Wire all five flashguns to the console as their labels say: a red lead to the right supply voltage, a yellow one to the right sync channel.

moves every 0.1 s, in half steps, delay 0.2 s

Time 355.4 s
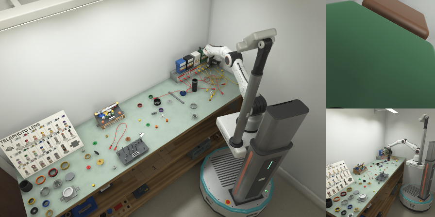C545 R601818699486598511581505559000t525553655i526579656m509564589r486562579l469560572e611716575

Rt502509496i502491495
R498496501t502510496i502490495
Rt502511495i502489494
hold
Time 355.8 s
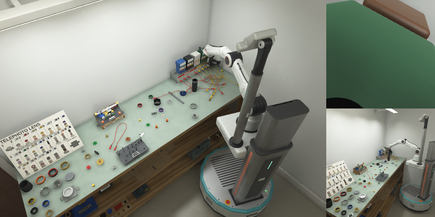C545 R601818699486598511581505559000t525553655i526579656m509564589r486562579l469560572e611716575

Rt503514494i503487492m500500501l500499501
R497496502t504521489i504480487r500499500
R493496504t504521489i503479486
R493496504500498500500
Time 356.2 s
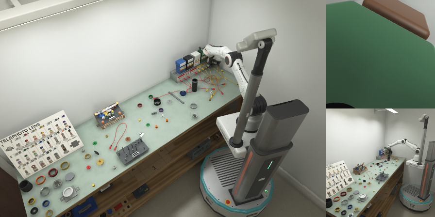C545 R601818700486598511581505558000t525554655i528579657m509564589r486561580l468559572e611717575

R493496504r499501499
R492496505
R490496507
R488496510
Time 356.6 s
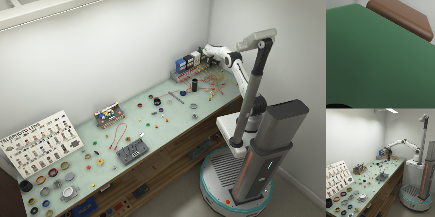C545 R601818700486598511581505559000t524555654i526579657m509564590r485561579l468559572e610718576

R488494510
R488494510t504521488i504479487m500500499
R488494510
hold
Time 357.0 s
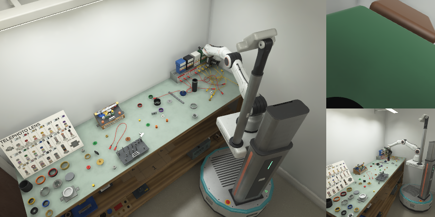C545 R600818701486598511581505558000t522555654i526579657m509564589r485561579l468559572e610719576

hold
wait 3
R488494508
R487494509
R487494509
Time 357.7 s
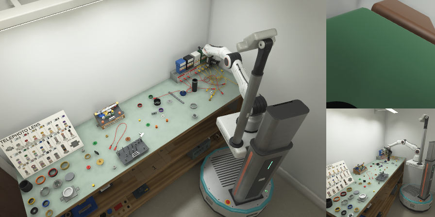C545 R600818701486598511581505558000t522555654i526579657m509564589r485561579l468559572e610719576

R487494509
R487494509
hold
hold
